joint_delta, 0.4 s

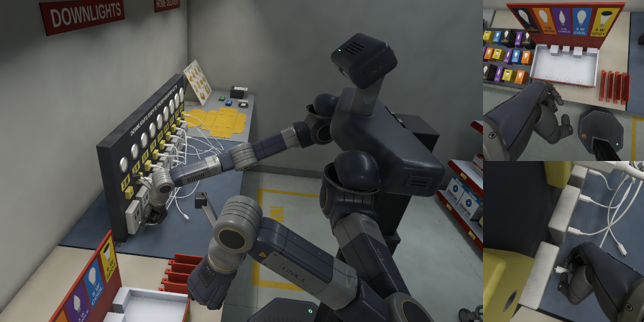R joints -13 66 -50 19 30 -68 137, 695 -19 35, 39 47 -79, -4 -85 -53, 0, tips 15 37 106, 19 57 108, 7 45 62, -10 43 56, -22 42 51. L joints 91 85 -66 102 95 -102 55, 355 385 301, -27 -51 -82, -69 -49 53, 11, tips 18 -29 106, 18 -66 107, 6 -44 74, -10 -40 66, -21 -39 60. Torso joints 645. Base. Camera 312 802 850, 4 -86 -50, -99 -9 8

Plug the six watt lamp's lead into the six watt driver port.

R461539515401513538470501t507526480i506473478m500499501r500500500l501500501 L499500499498499501499501t500500500i500500500m500500500r500499501l500500500 B500500500
